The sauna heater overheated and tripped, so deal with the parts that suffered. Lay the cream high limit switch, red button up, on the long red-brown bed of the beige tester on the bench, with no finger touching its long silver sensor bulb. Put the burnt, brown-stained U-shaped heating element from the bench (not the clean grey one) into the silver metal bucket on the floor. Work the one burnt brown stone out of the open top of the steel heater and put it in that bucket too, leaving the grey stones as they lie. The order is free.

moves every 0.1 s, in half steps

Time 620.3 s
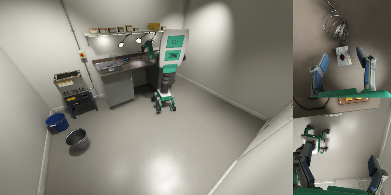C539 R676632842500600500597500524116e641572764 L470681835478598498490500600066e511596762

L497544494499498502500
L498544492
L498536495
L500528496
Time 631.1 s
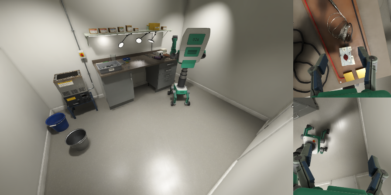C539 R811632877500600500600500502116e759572809 L651675907490597520591500541072e638582822

L413460464504496500500
L404480459504496502500
L400490457504496502500
L402492458504496502500
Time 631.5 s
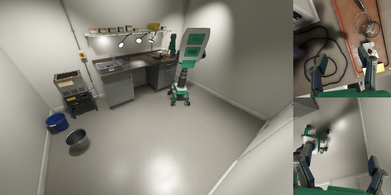C539 R811632877500600500600500501116e759572809 L632669899489597523590500544072e628574813

L402490458504496502500
L402490458503496504500
L401490456503498504500
L403492457504498502500e444490465
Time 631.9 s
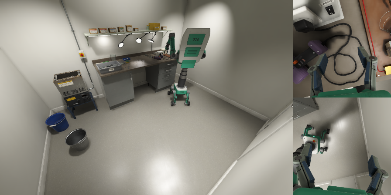C539 R810632877500600500600500501116e759572809 L611668890487596525589500546072e618570804

L403490457504496502500e444492465
L402490458504496502500e448494465
L402490458503496504500e453498465
L403492457503496504500e453500465
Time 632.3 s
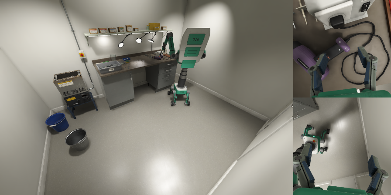C539 R810632877500600500600500501116e759572810 L590666881486595528588499548072e606568795

L402490458504496505500e453502465
L402490463505496503500
L401496481507496504500
L403500507508496507500
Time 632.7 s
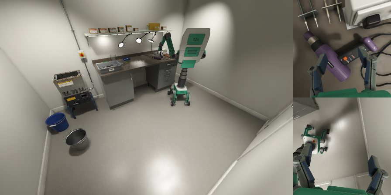C539 R810632877500600500600500501116e759572810 L569665874483593531586499550072e595569787

L416506538510498507500
L428510566511498508500
L440514581513498509500
L451516590513500509500
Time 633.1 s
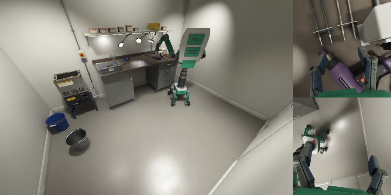C539 R810632877500600500600500501116e759572810 L552668886478590538586499551072e587576796

L460522590511500508500
L466528588509500505500
L475532575
L483532561e481556556
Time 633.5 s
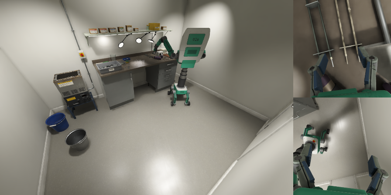C539 R810632877500600500600500501116e759572810 L544675904475587542586500551072e583587810

L491522545e488544543
L495512529e494530531
L501502514e499516518
L504498502502500501500e500510509
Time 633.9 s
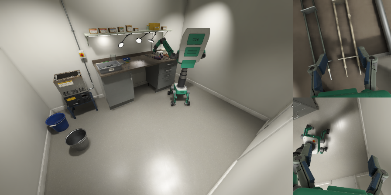C539 R810632877500600500600500502116e759572809 L541679911475587542586500551072e581593816

Le500506504
hold
hold
hold
L505496498
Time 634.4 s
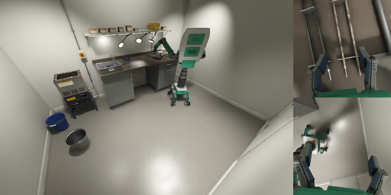C539 R810632877500600500600500501116e759572809 L542679911475587543586500551072e581593816

L507494499
hold
hold
hold
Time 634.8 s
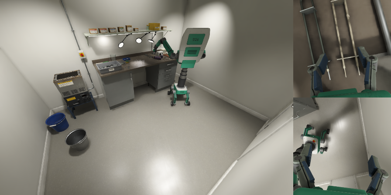C539 R810632877500600500600500501116e759572809 L542679912475587543586500551072e582593816

L497502510
L490508527
L482516550
L477522567
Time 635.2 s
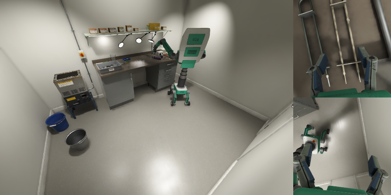C539 R810632877500600500600500501116e759572809 L540681918475587543586500551072e581599821

L475528571501500503500
L478528566
L485530544
L491534525
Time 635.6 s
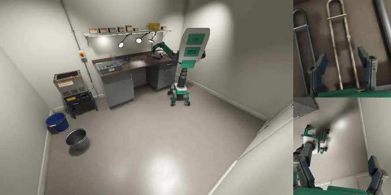C539 R810632877500600500600500502116e759572809 L535688931474587542586501551072e580615832

L498532508
L502524501
L504512497
hold
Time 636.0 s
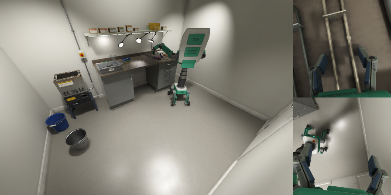C539 R810632877500600500600500501116e759572809 L534694933474587543586500551072e580620835

hold
L502496496500500500460
L502496496500500500460
L502496496500500500460
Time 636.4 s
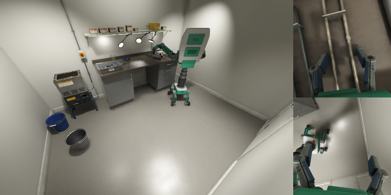C539 R810632877500600500600500501116e759572809 L535694933474586543586500551055e580619835

L502496496500500500460
L501498498500500500490
L501498498500500500490
L502498496500500500490
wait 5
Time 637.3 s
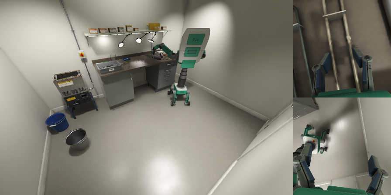C539 R810632877500600500600500501116e759572809 L534694933474586543586500551050e580619834

L502484492
L503468486
L509446475
R505498496 L516436461
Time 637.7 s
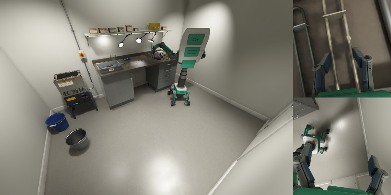C539 R810632877500600500600500502116e759572809 L535688929474586543586500551050e579614832

L525434441
L534438425e505416441
L537442415
L534444412
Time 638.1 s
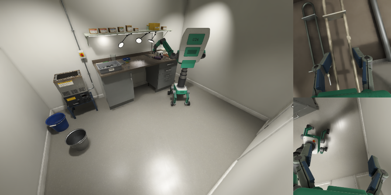C539 R810632877500600500600500501116e759572809 L542676914474586544586500551050e581595819

L532448411
L532454412
L528466419
L521476432
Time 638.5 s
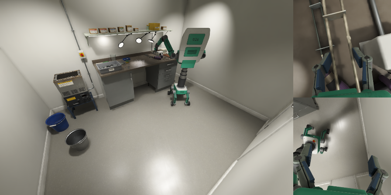C539 R810632877500600500600500501116e759572810 L548668896474586544586500551050e586581803

L515484451
L511488467
L508492481
L504494493
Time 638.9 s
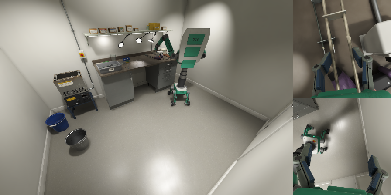C539 R810632877500600500600500501116e759572810 L549667890474587543586500551050e588576797

hold
hold
B499501502
B497505507
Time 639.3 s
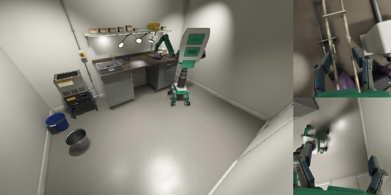C539 R810632878500600500600500502116e759572810 L549667890474587543586500552050e588576797

B493511516
B488517525
B484523533
B481529541
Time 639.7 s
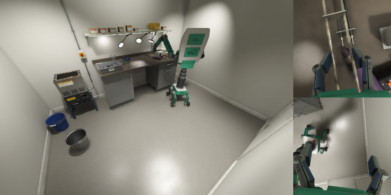C539 R793632880500600500599500510116e748572808 L532666871470586540581500559050e579577784

B477533549
B473537555
B470541562
B467545568
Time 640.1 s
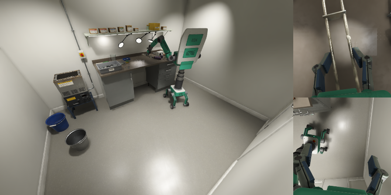C539 R754632882500600500596500527116e725572804 L498667828464587535570500572050e561577752

B464547573
B462550576
B460552580
B459554583
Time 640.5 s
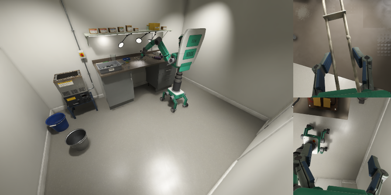C539 R704632873500600499588500548116e695572791 L467667762457587526552500586050e546576704

B458555584
B458556584
B458555584
B459554582
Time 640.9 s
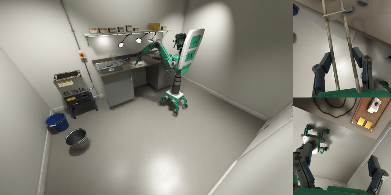C539 R653631850501600500573500569116e665572769 L451667684452587515529500596050e543576648

B460552580
B462550576
B464548573
B467545568
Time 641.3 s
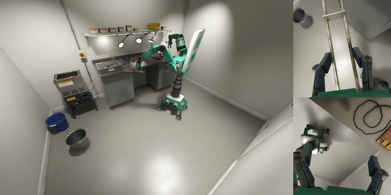C539 R614632821501600500556500583116e643572744 L455667614450587504507500600050e552576598

B470541562
B473537556
B477532549
B481527541
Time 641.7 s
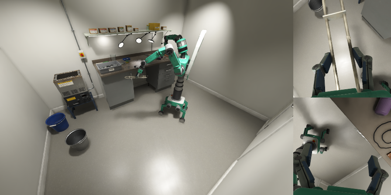C539 R591631794501600500542500591116e631572722 L466667565450587496491499600050e566576563

B485522533
B488517525
B492511516
B497505507
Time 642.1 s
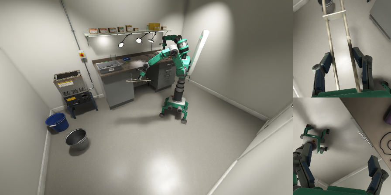C539 R583631782500600500536500593116e627572712 L474667545450587493484499599050e574576548

B501501503
B505500502
B509501504
B513501506
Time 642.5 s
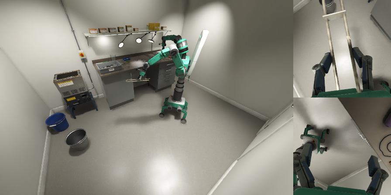C539 R579632784500600500535500594116e624572712 L472666545450586491483500599050e573576548

B516502508
B520502510
B524502513
B528502515
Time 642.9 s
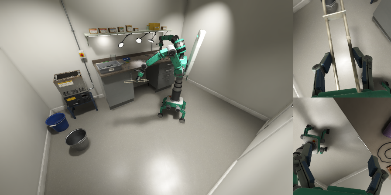C539 R565631782500600500532500595116e614572712 L467667541451587490480500598050e568577547

B532502516
B536502518
B539503520
B542504522
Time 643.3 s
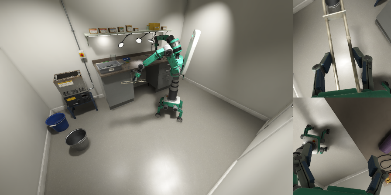C539 R542632783500600500526500596116e596572714 L457667535452587487475500597050e559577547

B545504524
B549504526
B551505527
B554505528
